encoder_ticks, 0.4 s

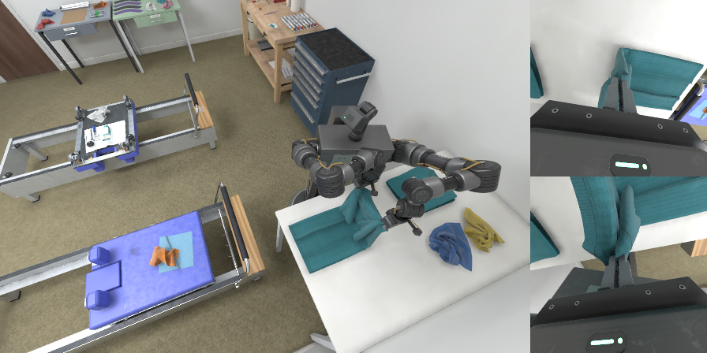R joints 121 -5 -75 126 -70 34 32, 241 42 1070, -12 5 -99, 36 -93 -10, 4. L joints 128 19 -104 113 -74 32 25, 451 125 1069, 0 0 -100, 36 -93 0, 4. Torso joints 677. Base. Camera 831 -417 2081, -54 -3 -84, -2 100 -2
3429,1989,1192,3476,1249,2430,2407,4,3501,2262,860,3333,1201,2413,2331,4,677,0,0,2048

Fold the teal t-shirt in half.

3435,1956,1186,3440,1250,2430,2356,3,3507,2323,864,3388,1189,2408,2373,4,677,0,0,2007
